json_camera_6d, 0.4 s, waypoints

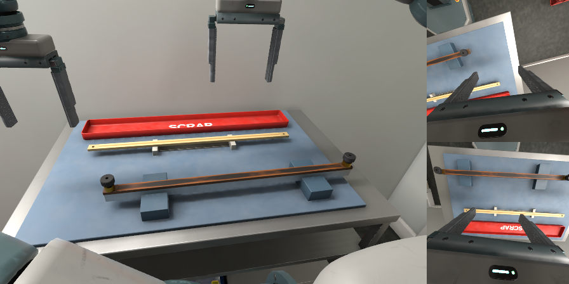R 66 -160 596, -3 82 58, -100 2 -8, 126. L -360 -46 518, -3 82 58, -100 0 -6, 117. Base. Camera 479, 3 -82 -58
{"right": {"position": [0.066, -0.160, 0.596], "rotation": [0.077, 0.576, -0.814, -0.997, 0.019, -0.081], "gripper": 0.126}, "left": {"position": [-0.360, -0.046, 0.518], "rotation": [0.055, 0.577, -0.815, -0.998, 0.005, -0.064], "gripper": 0.117}, "base": [0.000, 0.000, 0.000]}

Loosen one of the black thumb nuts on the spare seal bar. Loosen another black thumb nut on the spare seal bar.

{"right": {"position": [0.144, -0.114, 0.602], "rotation": [-0.109, 0.568, -0.816, -0.993, -0.093, 0.069], "gripper": 0.048}, "left": {"position": [-0.325, -0.019, 0.519], "rotation": [-0.617, 0.438, -0.654, -0.786, -0.381, 0.486], "gripper": 0.048}, "base": [0.000, 0.000, 0.000]}
